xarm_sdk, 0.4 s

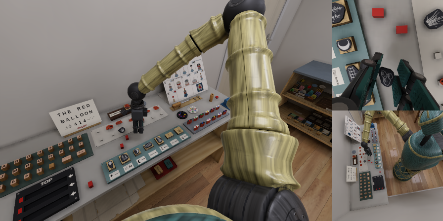R 636 -289 90, -1 11 -99, 81 -59 -8, 28. Base. Head -40 40. Camera 115 -55 683, 59 -49 -64, -64 -77 0
arm.set_servo_cartesian([635.9, -288.7, 90.2, -175.7, -4.8, 53.7])
arm.set_gripper_position(213)
base.move(0.0, 0.0, 0.0)
head.move(-39.9, 40.1)

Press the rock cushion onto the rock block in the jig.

arm.set_servo_cartesian([574.2, -370.3, 71.5, -178.2, -1.4, 53.6])
arm.set_gripper_position(163)
